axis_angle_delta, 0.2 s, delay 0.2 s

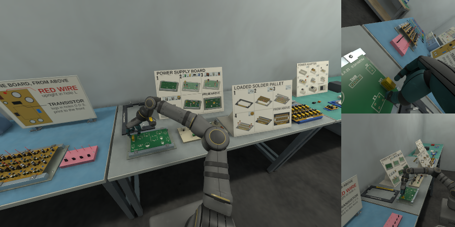R 502 214 58, 4 8 -100, 1 100 8, 17, tips 13 18 104, 13 58 106, 5 37 58. Base. Camera 24 136 528, 78 -21 -60, -26 -97 0

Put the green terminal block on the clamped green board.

position: 2.1 -10.7 2.4; rotation: 0.13 -0.99 -0.01 14.9; gripper: 1.5; thumb: 0.0 0.2 0.0; index: 0.0 0.0 0.0; middle: 0.0 0.0 0.3
base: 0.0 0.0 0.0
